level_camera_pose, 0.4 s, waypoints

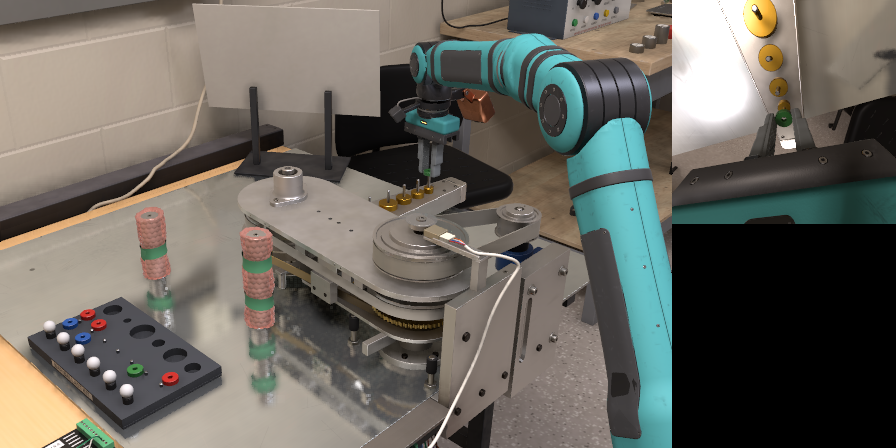R 194 624 1512, 0 100 0, -64 0 77, 23. Base. Camera 730, 0 45 90, 100 0 0
R549656628500600500436500577023 B500500500

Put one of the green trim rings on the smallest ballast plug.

R549659628500600500436500577000
